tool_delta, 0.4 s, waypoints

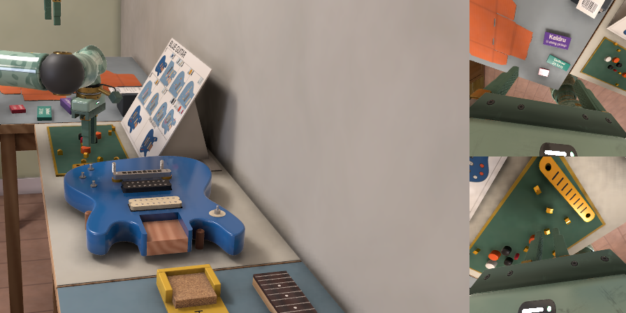R -350 575 1649, 0 100 -1, -21 -1 -98, 21. L -565 335 2123, 0 100 0, 47 0 -88, 110. Base. Camera 627, 2 34 94, 100 -7 0

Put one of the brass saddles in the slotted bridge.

R496495533501501501500 L500500500 B500500500
